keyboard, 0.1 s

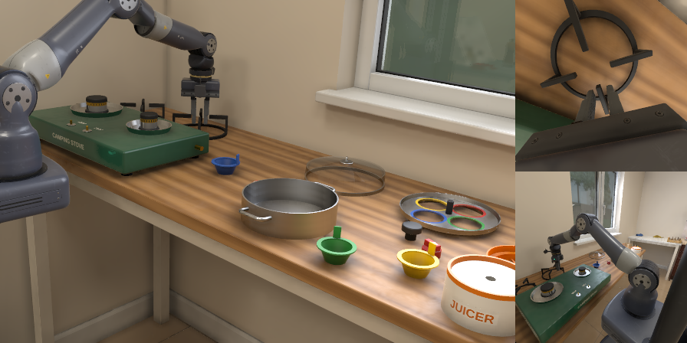R -149 447 1740, 0 100 0, 100 0 6, 23. Base. Camera 1350, 2 33 94, 100 -5 0

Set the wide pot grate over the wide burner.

> d1 x23
